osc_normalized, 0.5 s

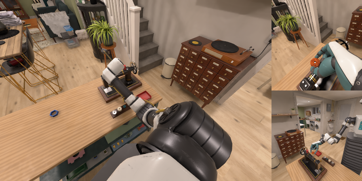R 598 -432 260, 70 12 -70, 17 -99 0, 17, tips 15 23 124, 15 68 126, 7 43 69, -10 41 61, -21 40 56. Base. Head -49 49. Camera 44 -64 731, 43 -50 -76, -76 -65 0

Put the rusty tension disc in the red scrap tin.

[-0.146, 0.033, 0.246, -0.006, 0.044, -0.008, 0.96, 0.000, 0.000, 0.000, 0.000, 0.000, 0.000, 0.000, 0.000, 0.000, 0.000, 0.000, 0.000, 0.000, 0.000, 0.000, 0.000, 0.000, 0.000, 0.000, 0.000]
